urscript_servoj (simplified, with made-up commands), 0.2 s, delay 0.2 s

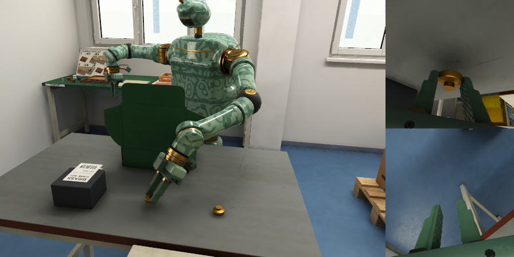R joints 94 86 -84 132 125 -110 82, 359 -362 932, 0 0 -100, 1 100 0, 22. L joints 73 46 -69 56 96 -52 0, 702 404 818, 56 -17 -81, 30 95 0, 32. Torso joints 265. Base. Camera 1139 993 1296, -67 -66 -34, -70 71 2
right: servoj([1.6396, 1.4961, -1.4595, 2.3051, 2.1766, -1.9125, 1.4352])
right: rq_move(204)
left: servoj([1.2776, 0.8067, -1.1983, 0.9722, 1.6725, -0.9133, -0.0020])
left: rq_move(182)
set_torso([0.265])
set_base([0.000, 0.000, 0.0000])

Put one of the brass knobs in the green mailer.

right: servoj([1.6388, 1.4963, -1.4600, 2.3050, 2.1752, -1.9112, 1.4342])
left: servoj([1.3208, 1.0569, -1.2288, 1.3132, 1.7440, -1.0250, 0.1128])
left: rq_move(204)
set_base([0.000, 0.000, -0.0005])
